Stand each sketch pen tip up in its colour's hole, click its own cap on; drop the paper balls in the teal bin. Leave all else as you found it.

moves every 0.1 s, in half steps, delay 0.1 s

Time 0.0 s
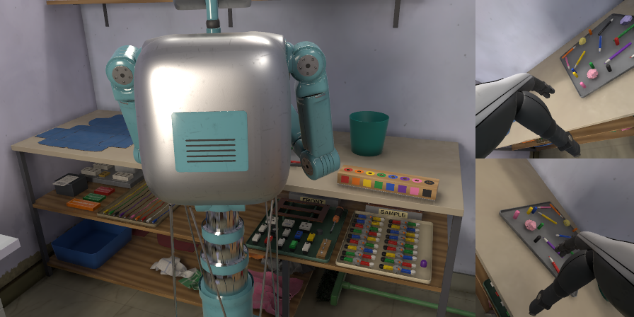C523 R522644628500600500505500600096t515488623i521606624m504606625e555633552 L459624634500600500495500400096t515512623i521394624m504394625e427631575

hold
Rm500498500
Ri498500500m500481499
Ri496500500m500456485
Ri495500500m501445462
Rm502459456
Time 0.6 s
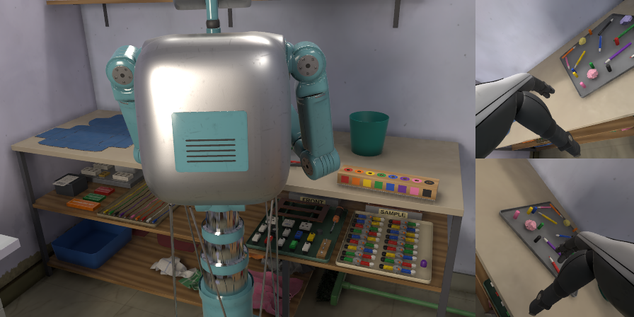C523 R522644628500600500505500600086t515488623i518605624m504573618e555633552 L459624634500600500495500400096t515512623i521394624m504394625e427631575

Ri498500500
Rm501496487
Rm501498493
Ri499499500m500500495 Lm500501500
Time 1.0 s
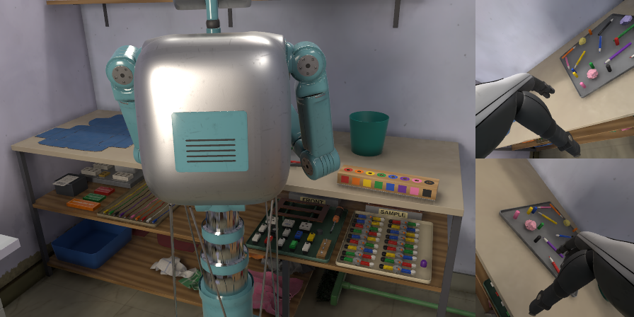C523 R522644628500600500505500600072t515488623i516605624m506544579e555633552 L459624634500600500495500400096t515512623i521394624m504394625e427631575

R502490502t500506501i499494501 L492514498498500500500t500494501i500506501m500506500
R506472506t500511501i500489501e509496524 L480534495t500489501i500511501m500512500e469510473
R519464517500498504500t500512501i500486498e519492537 L468558491494500500500t500488501i500512501m500512500e433510466
R533466531500496506500t500511499i500487493 L458574487492500500500t500487500i500512500m500512500e405504461
